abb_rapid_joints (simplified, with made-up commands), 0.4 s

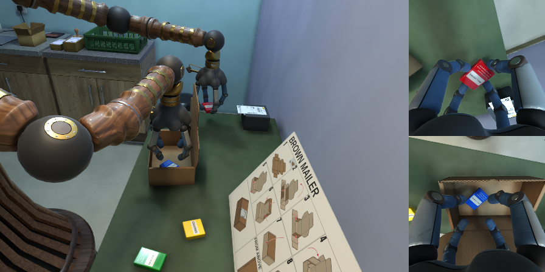R joints 30 66 -91 98 65 -92 25, 654 -44 892, 1 0 -100, 74 68 0, 73, tips 0 -46 178, 47 0 179, 0 46 178, -47 0 179. L joints 34 69 -81 66 67 -88 -50, 835 274 893, 1 0 -100, -17 98 0, 69, tips 0 44 178, 32 0 178, 0 -45 178, -33 0 178. Torso joints 383. Base. Camera 631 -798 1453, 15 82 -55, 99 -13 6
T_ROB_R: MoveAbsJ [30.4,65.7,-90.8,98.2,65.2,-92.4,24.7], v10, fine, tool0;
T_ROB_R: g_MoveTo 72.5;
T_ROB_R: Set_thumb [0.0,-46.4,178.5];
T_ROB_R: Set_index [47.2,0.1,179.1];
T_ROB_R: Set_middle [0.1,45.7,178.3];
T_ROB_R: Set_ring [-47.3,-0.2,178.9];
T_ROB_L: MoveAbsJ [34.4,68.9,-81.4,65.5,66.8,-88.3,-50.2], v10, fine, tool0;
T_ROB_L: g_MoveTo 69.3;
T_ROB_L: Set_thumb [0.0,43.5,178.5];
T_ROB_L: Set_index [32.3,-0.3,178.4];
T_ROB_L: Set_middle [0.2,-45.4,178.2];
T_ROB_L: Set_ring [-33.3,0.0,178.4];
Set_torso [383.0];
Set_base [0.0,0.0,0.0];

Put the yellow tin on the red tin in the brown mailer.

T_ROB_R: MoveAbsJ [39.2,67.5,-91.0,104.6,67.6,-94.6,22.0], v200, fine, tool0;
T_ROB_R: g_MoveTo 63.6;
T_ROB_R: Set_thumb [0.0,-41.6,177.6];
T_ROB_R: Set_index [40.0,0.1,177.5];
T_ROB_R: Set_middle [0.1,40.9,177.8];
T_ROB_R: Set_ring [-39.9,-0.2,177.8];
T_ROB_L: MoveAbsJ [36.8,68.8,-79.3,70.9,66.6,-92.3,-32.5], v80, fine, tool0;
T_ROB_L: g_MoveTo 54.8;
T_ROB_L: Set_thumb [0.0,34.4,175.5];
T_ROB_L: Set_index [19.3,-0.2,173.4];
T_ROB_L: Set_middle [0.0,-32.2,174.3];
T_ROB_L: Set_ring [-19.1,0.0,172.6];
Set_torso [381.8];
Set_base [-0.1,0.0,0.0];
